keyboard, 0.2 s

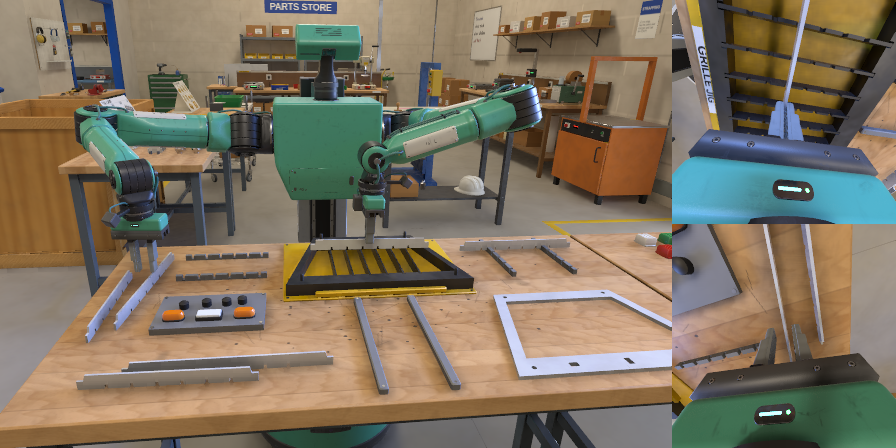R -427 454 959, 0 100 0, -100 0 0, 24. L 91 439 1105, -1 100 0, 10 0 -99, 3. Base. Camera 509, 0 34 94, 100 -1 0

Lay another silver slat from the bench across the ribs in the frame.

L> a4 f8 x3
